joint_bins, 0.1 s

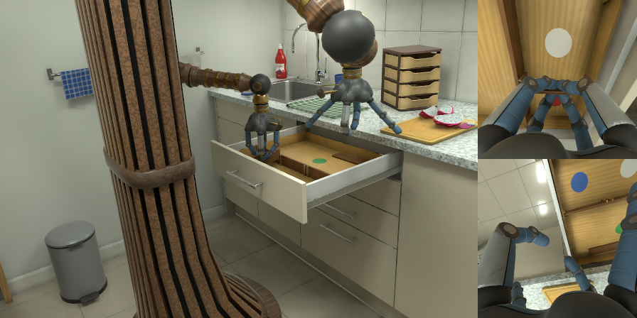R joints -101 -50 63 113 42 -86 16, 486 -281 984, 0 0 -100, 87 50 0, 49, tips 0 -34 164, 146 0 158, 0 34 163, -145 0 159. L joints 84 24 -136 100 18 -84 102, 373 77 836, -3 0 -100, -66 -76 2, 7, tips 0 13 178, 13 2 177, -1 -14 178, -15 -3 177. Torso joints 654. Base. Camera -485 -1205 1413, 47 81 -35, 85 -53 -8

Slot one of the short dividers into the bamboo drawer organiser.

128 128 128 128 128 128 128 64 128 128 128 128 128 128 128 128 128 128 128 128 128 128 127 128 127 129 128 0 128 128 128 128 128 128 128 128 128 128 128 128 128 128 128 128
